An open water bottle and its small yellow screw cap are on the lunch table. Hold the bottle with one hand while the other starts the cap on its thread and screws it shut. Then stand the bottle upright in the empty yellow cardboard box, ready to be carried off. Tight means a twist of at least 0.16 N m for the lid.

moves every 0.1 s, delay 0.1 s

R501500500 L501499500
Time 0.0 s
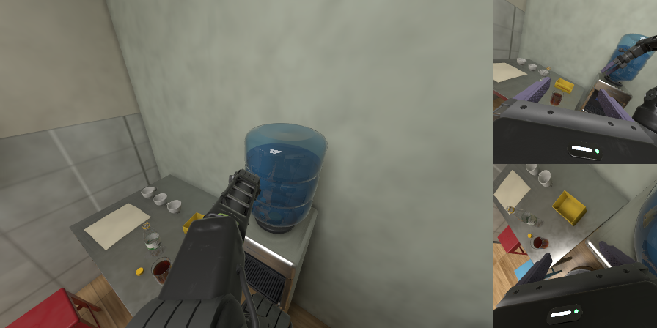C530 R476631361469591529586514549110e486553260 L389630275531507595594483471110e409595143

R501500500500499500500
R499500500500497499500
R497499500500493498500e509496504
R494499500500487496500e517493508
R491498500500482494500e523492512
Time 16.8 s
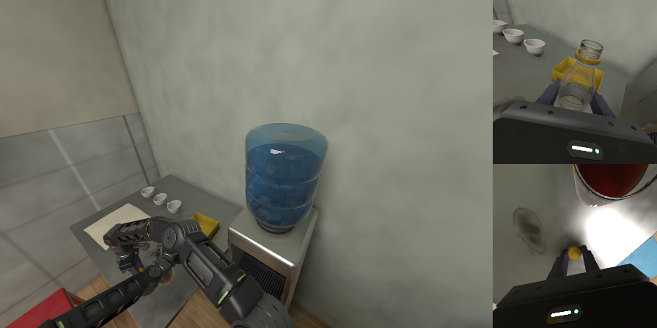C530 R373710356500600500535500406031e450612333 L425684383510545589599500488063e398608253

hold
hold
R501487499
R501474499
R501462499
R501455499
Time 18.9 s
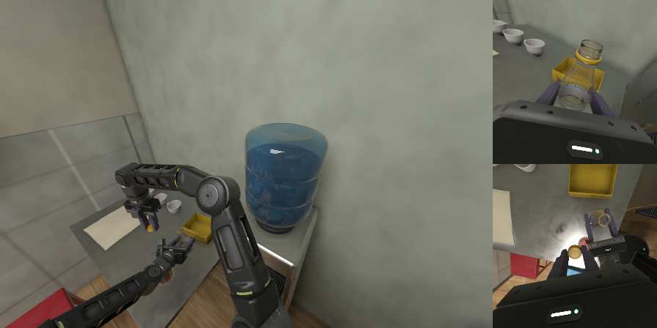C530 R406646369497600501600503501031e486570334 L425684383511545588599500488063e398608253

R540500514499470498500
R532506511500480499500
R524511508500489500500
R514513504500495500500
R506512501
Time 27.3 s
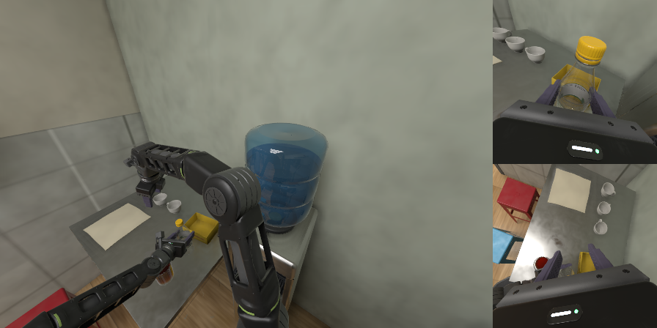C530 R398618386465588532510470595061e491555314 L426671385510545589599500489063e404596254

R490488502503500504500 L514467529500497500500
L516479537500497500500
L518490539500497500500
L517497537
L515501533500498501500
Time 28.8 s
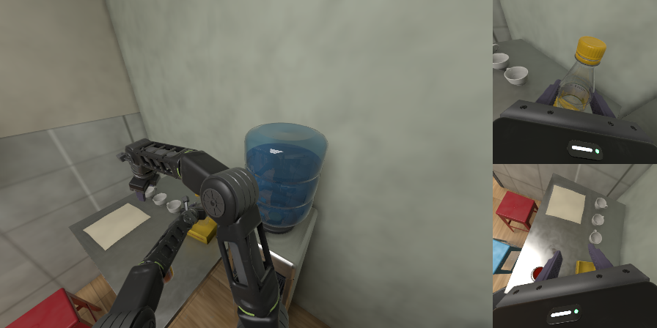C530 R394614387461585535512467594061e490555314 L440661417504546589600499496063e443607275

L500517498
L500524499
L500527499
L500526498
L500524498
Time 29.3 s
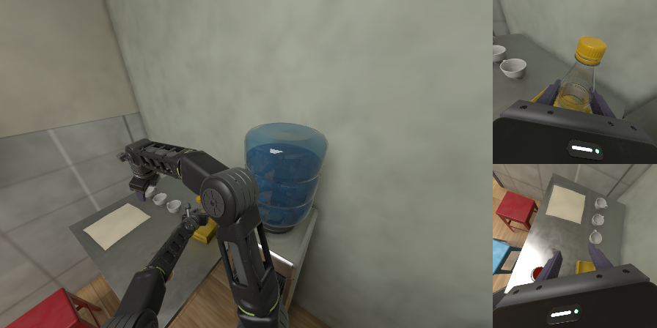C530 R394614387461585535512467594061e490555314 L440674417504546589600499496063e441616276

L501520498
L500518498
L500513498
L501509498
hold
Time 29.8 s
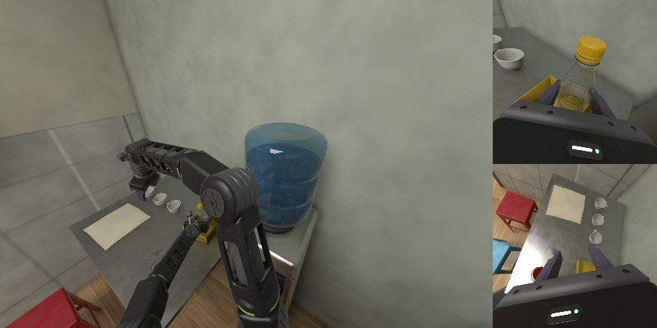C530 R394614387461585535512467594061e490555314 L440683417504546589600500496063e441623276

L501501498500500500518
hold
hold
hold
hold
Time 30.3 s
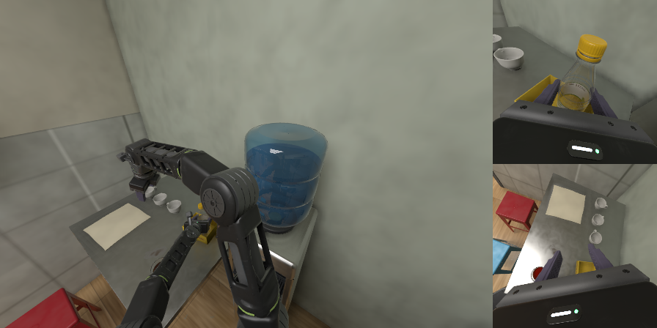C530 R394614387461585535512467594061e490555314 L440684417504546589600500496076e441625276

hold
L500498498
hold
hold
hold
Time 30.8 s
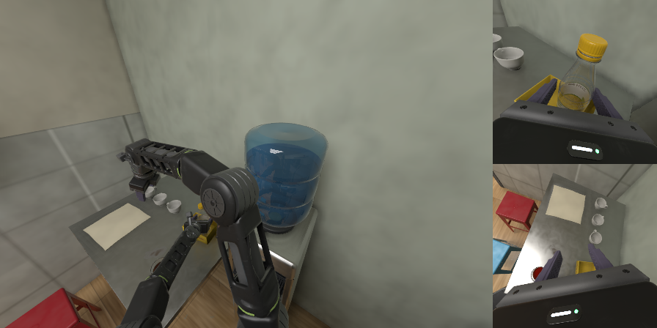C530 R394614387461585535512467594061e490555314 L440683417504546589600499496081e441625276

hold
hold
L501498498
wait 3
L499495489500500500516
L498490479
L499482471e464457486
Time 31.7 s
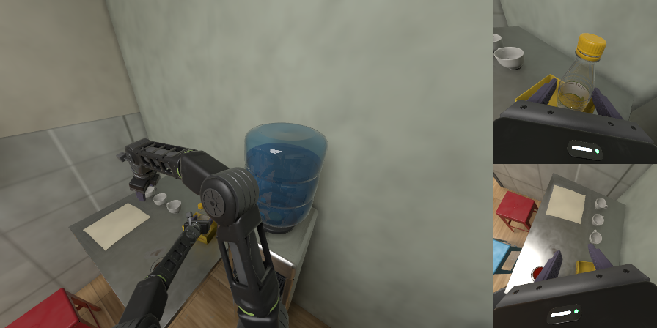C530 R394614387461585535512467594061e490555314 L440682414504546589600499496081e433616274

L500479465e467456482
L500472465
L500469467
L499468472
L499468477
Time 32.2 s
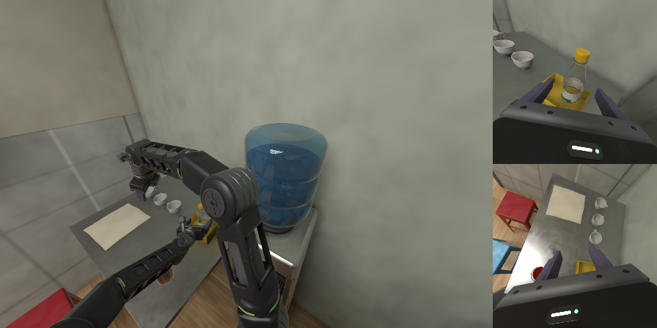C530 R395614387461585535512467594061e491555314 L439669397504545589600500496097e420594264

L499471482
L499477486
L499487492
L499495497
hold
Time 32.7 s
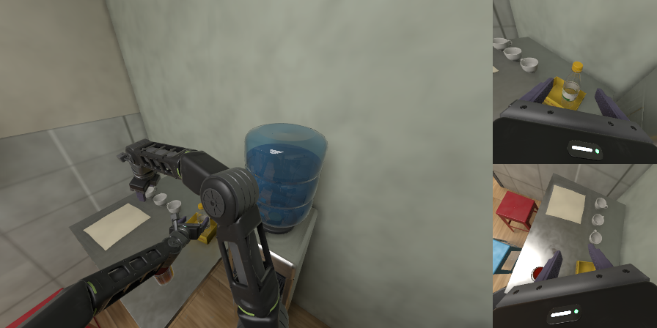C530 R394614387461585535512467594061e490555314 L439658390504545589600499496097e420584258

hold
hold
hold
hold
hold
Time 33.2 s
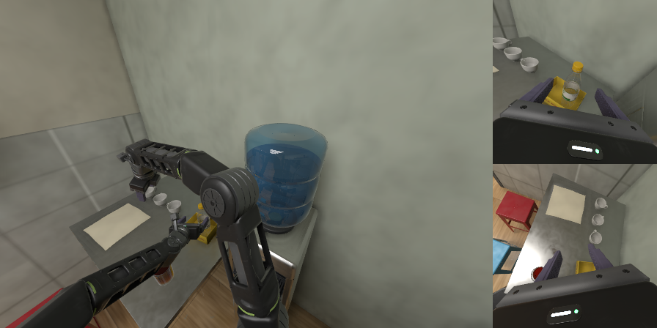C530 R394614387461585535512467594061e490555314 L439658390504546589600499496097e420584258

hold
hold
hold
hold
hold
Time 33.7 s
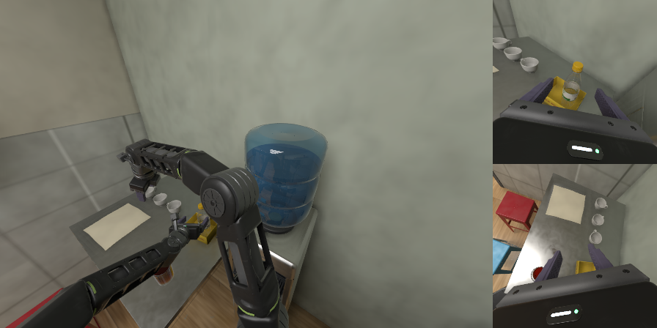C530 R394614387461585535512467594061e490555314 L439658390504546589600499496097e420584258

done
